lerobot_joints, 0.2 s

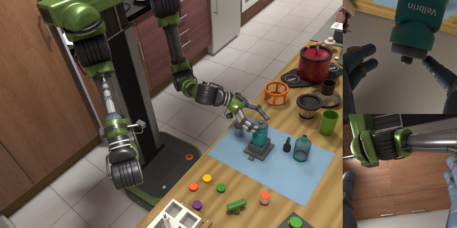R joints 35 32 95 -3 104 2, 336 -390 1186, -81 58 -2, -3 -8 -100, 126, tips 0 -75 146, 12 74 147, -12 74 147. L joints -35 15 104 -62 -85 -42, 662 2 928, 92 -12 -37, 8 99 -14, 66, tips 0 42 145, 12 -42 147, -12 -40 147. Torso joints 497. Base. Camera 976 -772 1745, -53 53 -66, 79 60 -15
{"right_j1.pos": 34.9, "right_j2.pos": 32.5, "right_j3.pos": 94.8, "right_j4.pos": -3.5, "right_j5.pos": 103.8, "right_j6.pos": 2.5, "right_grip.pos": 100, "right_thumb_x.pos": 0.0, "right_thumb_y.pos": -74.8, "right_thumb_z.pos": 145.6, "right_index_x.pos": 11.5, "right_index_y.pos": 73.6, "right_index_z.pos": 146.7, "right_middle_x.pos": -11.5, "right_middle_y.pos": 73.6, "right_middle_z.pos": 146.7, "left_j1.pos": -35.2, "left_j2.pos": 15.0, "left_j3.pos": 104.1, "left_j4.pos": -61.8, "left_j5.pos": -84.9, "left_j6.pos": -41.9, "left_grip.pos": 52, "left_thumb_x.pos": 0.0, "left_thumb_y.pos": 41.7, "left_thumb_z.pos": 145.3, "left_index_x.pos": 11.5, "left_index_y.pos": -42.0, "left_index_z.pos": 147.1, "left_middle_x.pos": -11.5, "left_middle_y.pos": -39.9, "left_middle_z.pos": 146.5, "t1.pos": 497.2, "forward.pos": 0.0, "left.pos": 0.0, "turn_left.pos": 0.0}

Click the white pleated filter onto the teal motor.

{"right_j1.pos": 34.9, "right_j2.pos": 32.5, "right_j3.pos": 94.8, "right_j4.pos": -3.5, "right_j5.pos": 103.8, "right_j6.pos": 2.4, "right_grip.pos": 100, "right_thumb_x.pos": 0.0, "right_thumb_y.pos": -74.8, "right_thumb_z.pos": 145.6, "right_index_x.pos": 11.5, "right_index_y.pos": 73.6, "right_index_z.pos": 146.8, "right_middle_x.pos": -11.5, "right_middle_y.pos": 73.6, "right_middle_z.pos": 146.8, "left_j1.pos": -35.5, "left_j2.pos": 20.3, "left_j3.pos": 104.0, "left_j4.pos": -51.4, "left_j5.pos": -89.5, "left_j6.pos": -31.9, "left_grip.pos": 53, "left_thumb_x.pos": 0.0, "left_thumb_y.pos": 43.0, "left_thumb_z.pos": 145.5, "left_index_x.pos": 11.5, "left_index_y.pos": -41.1, "left_index_z.pos": 147.1, "left_middle_x.pos": -11.5, "left_middle_y.pos": -41.0, "left_middle_z.pos": 146.5, "t1.pos": 497.1, "forward.pos": 0.0, "left.pos": 0.0, "turn_left.pos": 0.0}
